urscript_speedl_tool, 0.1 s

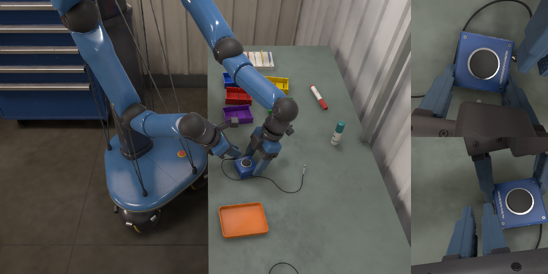R 94 922 797, 60 77 24, 37 0 -93, 13. L 151 946 764, -35 93 -14, -37 0 93, 60. Camera 967, 0 73 68, 100 0 0

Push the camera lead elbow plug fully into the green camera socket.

speedl(in_tool([-0.001, -0.049, 0.017, -0.06, -0.02, 0.01]), a=5) # right
rq_move(255) # right
speedl(in_tool([0.000, 0.000, 0.000, 0.00, 0.00, 0.00]), a=5) # left
rq_move(120) # left
